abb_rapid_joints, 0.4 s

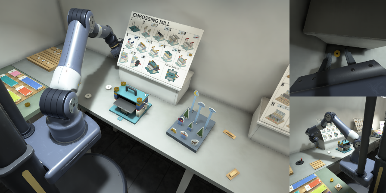R joints -23 59 56 -34 69 103, 648 129 54, 21 -47 -86, -91 -41 0, 42. Torso joints 454. Base. Camera -202 -535 702, 65 38 -66, 54 -84 5
MoveAbsJ [-23.4,58.6,55.7,-33.6,69.1,102.5], vmax, fine, tool0;
g_MoveTo 42.2;
Set_torso [453.5];
Set_base [0.0,0.0,0.0];

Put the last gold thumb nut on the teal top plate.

MoveAbsJ [-22.9,61.0,53.6,-34.5,68.0,101.9], vmax, fine, tool0;
Set_base [0.0,0.2,0.0];
